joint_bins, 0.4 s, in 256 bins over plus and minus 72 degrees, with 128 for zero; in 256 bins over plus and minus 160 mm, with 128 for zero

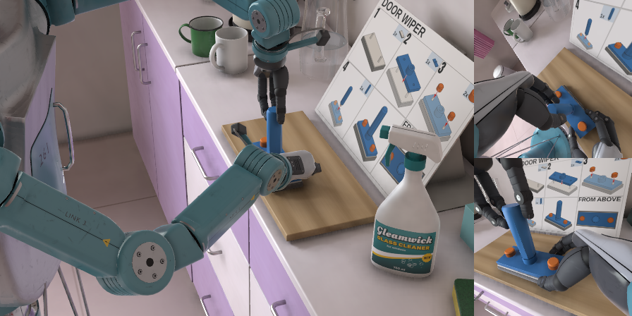R joints 52 -1 -54 70 45 -43 45, 541 165 842, -21 68 -71, 96 30 0, 53, tips 15 15 124, 21 81 126, 4 86 126. L joints 104 36 -97 91 87 -101 158, 531 215 941, 8 -34 -94, 22 -91 35, 24, tips 16 -24 124, 21 -62 125, 4 -66 126. Torso joints 265. Base. Camera 431 -1081 1710, 2 83 -55, 100 -3 -2

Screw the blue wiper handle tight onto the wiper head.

128 128 128 128 128 128 128 102 128 128 128 128 128 128 128 128 128 130 133 125 135 117 140 72 24 128 121 124 128 133 125 128 131 126 128 128 128 128
